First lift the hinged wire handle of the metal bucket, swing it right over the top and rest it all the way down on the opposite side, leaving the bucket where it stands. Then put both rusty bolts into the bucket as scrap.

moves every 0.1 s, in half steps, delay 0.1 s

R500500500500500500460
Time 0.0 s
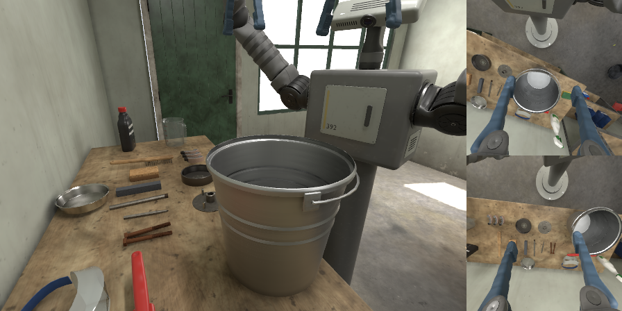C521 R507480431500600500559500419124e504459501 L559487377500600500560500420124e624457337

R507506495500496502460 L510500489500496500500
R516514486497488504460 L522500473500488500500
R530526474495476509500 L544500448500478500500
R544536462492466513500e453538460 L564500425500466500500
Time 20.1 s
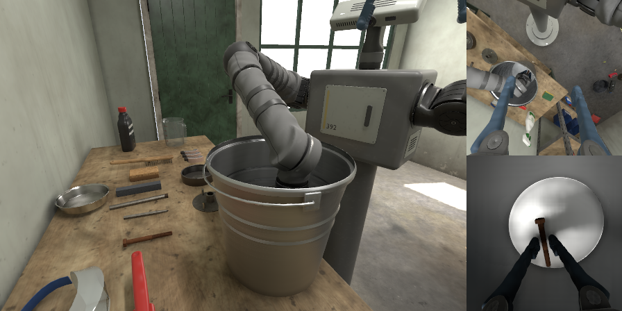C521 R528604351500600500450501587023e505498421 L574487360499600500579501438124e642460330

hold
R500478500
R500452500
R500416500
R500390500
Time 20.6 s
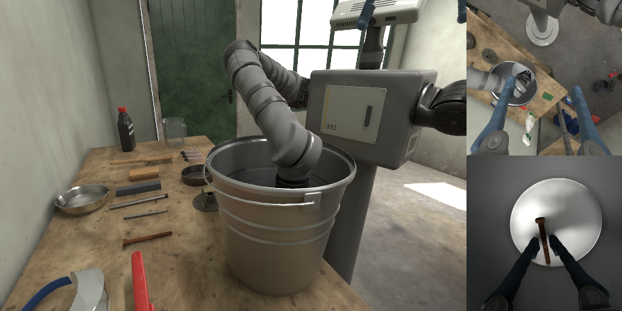C521 R528601351500600499450501587023e505497421 L574487360500600500579501438124e642460330

R500374500
R500368500502500500500
R500366500
R500366500
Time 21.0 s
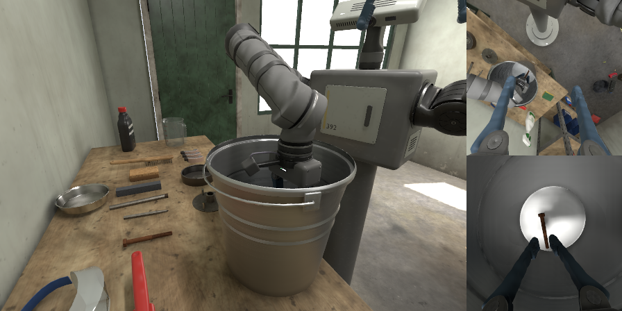C521 R528582351500600499450501587023e507486426 L574487360500600500579501438124e642460330

R500366502
R500368502500504500500
R500368502500506500500
R496370501500506500500
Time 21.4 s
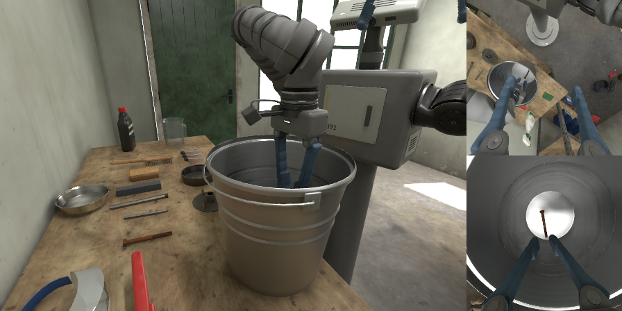C521 R528561351500600500450500587023e511475431 L574487360500600500579501438124e642460330

R477376505502506500500
R452386511502506500500
R420412518500506500500
R397440523500506500500
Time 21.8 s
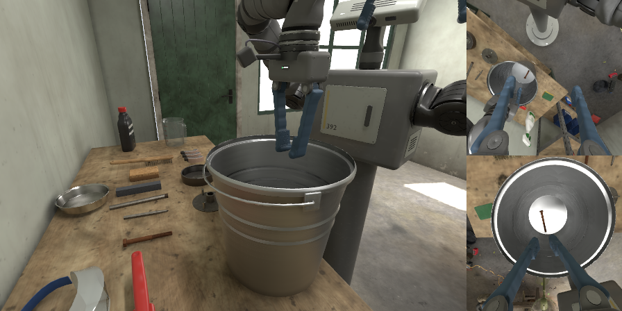C521 R526540352500600500453500588023e516467435 L574487360500600500579501438124e642460330

R381470526500506500500
R374490527502506500500
R370502531502508500500
R370508531
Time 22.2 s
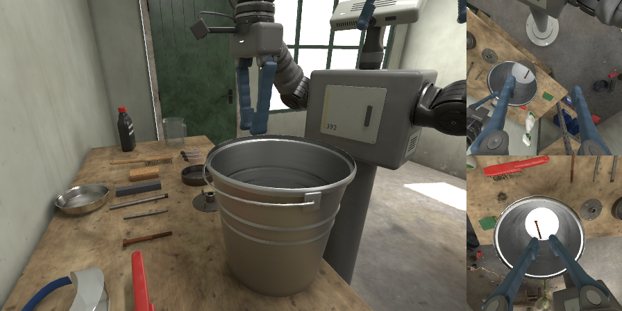C521 R506529356500600500457501590023e511467440 L574487360499600500579501438124e642460330

R370514529500506500500
R372522529500506502500
R374536527500508502500
R380548528e455550505
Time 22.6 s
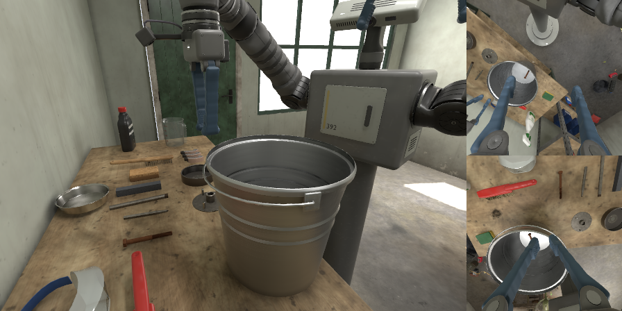C521 R484531361501600500460500592023e505472442 L574487360499600500579501438124e642460330

R387564525500506502500
R395578522
R408592520e451570503
R418602518
